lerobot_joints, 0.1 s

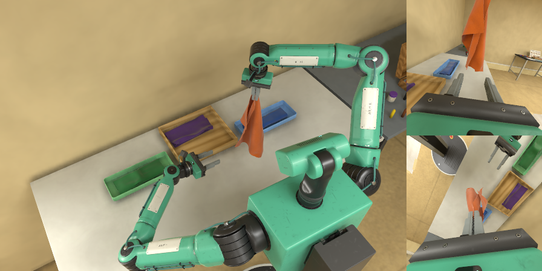R joints 141 26 -120 95 -47 86 99, 542 -121 518, 0 -1 -100, 71 71 -1, 2. L joints 42 48 -59 104 141 -41 -84, 544 67 232, 4 -100 -9, -100 -4 0, 51. Torso joints 755. Base. Camera -326 536 1566, 58 -28 -77, -46 -89 -2
{"right_j1.pos": 141.0, "right_j2.pos": 26.3, "right_j3.pos": -120.2, "right_j4.pos": 94.7, "right_j5.pos": -46.5, "right_j6.pos": 85.9, "right_j7.pos": 99.3, "right_grip.pos": 2, "left_j1.pos": 42.0, "left_j2.pos": 47.5, "left_j3.pos": -58.5, "left_j4.pos": 103.7, "left_j5.pos": 140.8, "left_j6.pos": -40.5, "left_j7.pos": -84.0, "left_grip.pos": 46, "t1.pos": 754.6, "forward.pos": 0.0, "left.pos": 0.0, "turn_left.pos": 0.0}

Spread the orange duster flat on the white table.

{"right_j1.pos": 141.0, "right_j2.pos": 26.3, "right_j3.pos": -120.1, "right_j4.pos": 94.7, "right_j5.pos": -46.5, "right_j6.pos": 85.9, "right_j7.pos": 99.3, "right_grip.pos": 0, "left_j1.pos": 42.0, "left_j2.pos": 47.5, "left_j3.pos": -58.5, "left_j4.pos": 103.7, "left_j5.pos": 140.8, "left_j6.pos": -40.5, "left_j7.pos": -84.0, "left_grip.pos": 46, "t1.pos": 754.6, "forward.pos": -0.1, "left.pos": 0.0, "turn_left.pos": 0.0}
